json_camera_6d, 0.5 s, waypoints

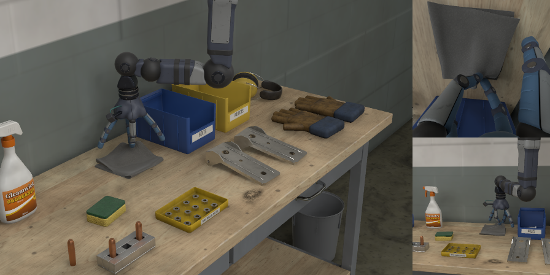R -230 13 2081, 1 91 42, -26 -41 88, 0, tips 0 -6 148, 96 0 143, -1 9 148, -95 0 143. Base. Camera 1848, -1 -90 -43
{"arm": {"position": [-0.230, 0.013, 2.081], "rotation": [-0.965, 0.117, -0.233, -0.261, -0.406, 0.876], "gripper": 0.000, "thumb": [0.000, -0.006, 0.148], "index": [0.096, 0.000, 0.143], "middle": [-0.001, 0.009, 0.148], "ring": [-0.095, 0.000, 0.143]}, "base": [0.000, 0.000, 0.000]}

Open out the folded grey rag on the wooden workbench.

{"arm": {"position": [-0.184, -0.008, 2.018], "rotation": [-0.673, 0.317, -0.668, -0.739, -0.280, 0.612], "gripper": 0.000, "thumb": [0.000, 0.008, 0.139], "index": [0.094, 0.000, 0.144], "middle": [0.000, -0.011, 0.137], "ring": [-0.093, 0.000, 0.144]}, "base": [0.000, 0.000, 0.000]}
